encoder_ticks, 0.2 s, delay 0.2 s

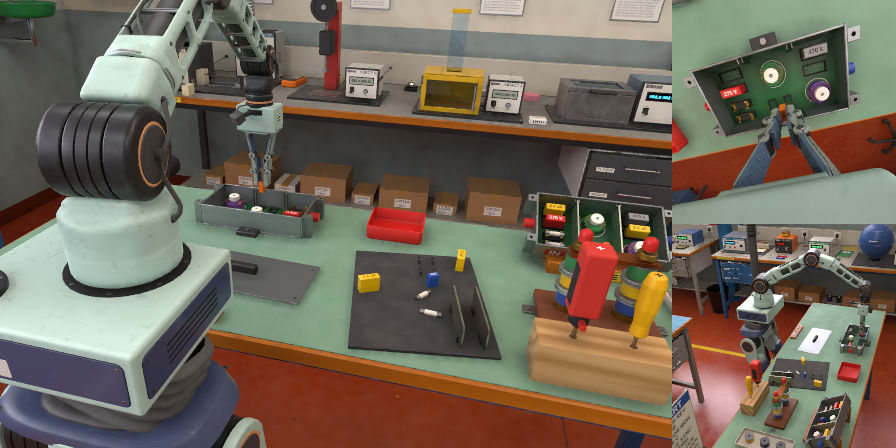R joints -8 56 -1 68 1 57 6, 650 75 98, -1 0 -100, -1 100 0, 11. Torso joints 445. Base. Camera -426 -371 555, 87 20 -45, 24 -97 3
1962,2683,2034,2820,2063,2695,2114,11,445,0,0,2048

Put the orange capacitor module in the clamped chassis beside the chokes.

1951,2722,2032,2816,2063,2651,2129,0,445,0,0,2048
